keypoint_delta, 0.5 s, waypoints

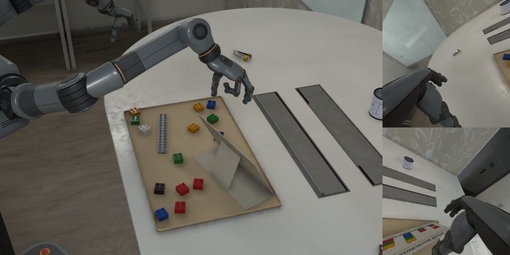R 110 831 1214, -1 100 -1, 96 1 -28, 78, tips 17 -1 124, 28 93 125, 6 94 125, -13 40 67. L -259 914 1743, 0 100 0, -68 0 -73, 96, tips 17 13 122, 29 -106 123, 6 -107 125, -18 -107 121. Camera 2225, 0 62 79, 100 0 0

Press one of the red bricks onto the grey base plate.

R446593448526500482476500518t500514500i499487500m500487500r500500500 L501500498500500501500499501
